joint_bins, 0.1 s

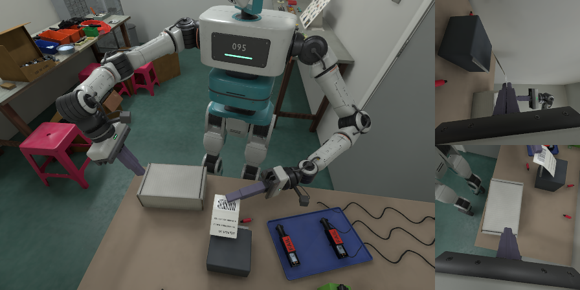R joints 79 31 -67 62 -89 97 -75, 574 -191 161, -8 30 -95, 97 26 0, 0. L joints 22 48 -41 99 -41 19 7, 559 106 143, 61 -79 -8, 15 2 99, 0. Torso joints 374. Base. Camera 854 159 690, -65 -21 -73, -32 95 1

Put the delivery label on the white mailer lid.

128 128 128 128 128 128 128 0 137 127 109 137 122 108 135 0 128 128 128 128
